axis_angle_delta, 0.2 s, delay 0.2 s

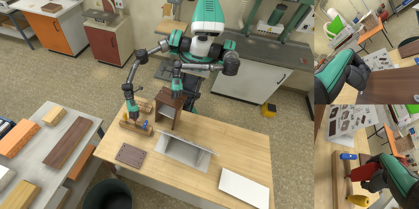R 640 -322 212, 15 -11 -98, 63 78 1, 35, tips 12 23 124, 23 77 126, 4 68 125, -12 62 121, -27 66 109. L 520 -74 376, 29 7 -95, -92 -24 -30, 0, tips 21 -44 80, 18 -45 123, 6 -44 75, -10 -40 66, -22 -39 60. Base. Camera 1208 30 1209, -58 -18 -80, -33 94 3

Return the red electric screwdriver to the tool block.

right position: 0.0 0.0 -3.3; gripper: 2.0; thumb: 0.1 1.4 -0.3; index: -0.2 -1.6 -0.3; middle: 0.1 -0.2 -0.1; ring: 0.0 0.0 0.0; little: 0.0 0.0 0.0
left position: 0.0 0.0 0.0; thumb: 0.1 -0.1 0.0; index: -0.1 -0.2 0.0; middle: 0.0 0.0 0.0; ring: 0.0 0.0 0.0; little: 0.0 0.0 0.0
base: 0.0 0.0 0.0
